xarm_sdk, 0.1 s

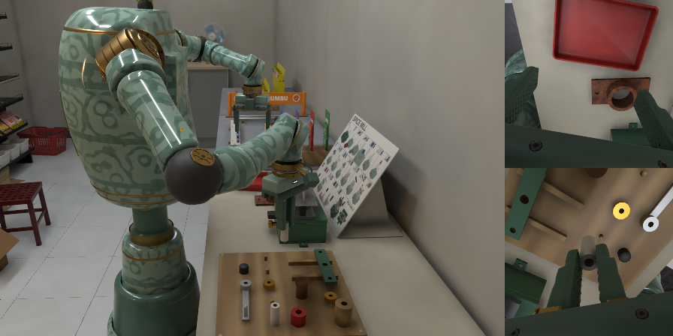R 356 -251 974, 0 -1 -100, -73 -69 0, 16. L 307 332 1041, 0 0 -100, 97 -26 0, 98. Base. Camera 242 -1132 1431, 4 94 -34, 100 -4 0
right.set_servo_cartesian([356.4, -250.6, 974.4, 179.8, -0.2, -46.5])
right.set_gripper_position(125)
left.set_servo_cartesian([307.4, 332.0, 1040.5, 180.0, -0.1, 75.2])
left.set_gripper_position(759)
base.move(0.0, 0.0, 0.0)

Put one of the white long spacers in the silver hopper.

right.set_servo_cartesian([371.7, -205.6, 1002.9, 179.9, 0.0, -60.5])
right.set_gripper_position(0)
left.set_servo_cartesian([307.6, 332.2, 1040.4, 180.0, -0.1, 75.2])
